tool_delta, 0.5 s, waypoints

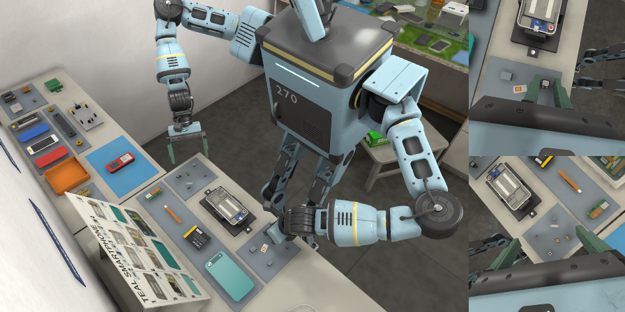R -197 883 780, 10 86 -49, -98 -1 -21, 110. L 78 959 524, -35 86 37, 73 1 69, 26. Base. Camera 1845, -3 75 66, 100 4 0

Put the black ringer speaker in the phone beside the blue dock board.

R500500500 L498499504500500500500 B500500500
